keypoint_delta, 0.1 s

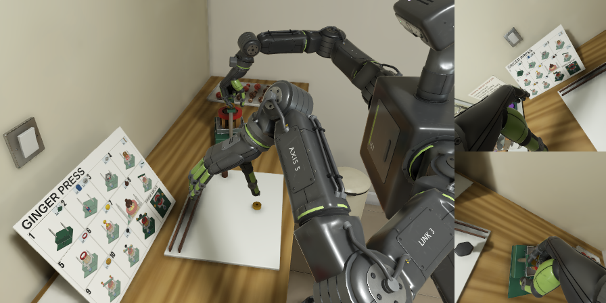R 24 523 1143, 26 96 -14, -85 29 44, 19, tips 15 20 124, 17 65 124, 6 44 74, -10 40 66, -21 39 60. L -7 429 534, 0 100 0, 99 0 -10, 96, tips 15 12 123, 21 -106 124, 4 -106 125, -13 -107 122, -28 -104 102. Base. Camera 736, -1 54 84, 100 1 0

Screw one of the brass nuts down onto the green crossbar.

R497502503505498497496501502t499499500i498512501m500500500r500500500l500500500 L499500500 B500500500
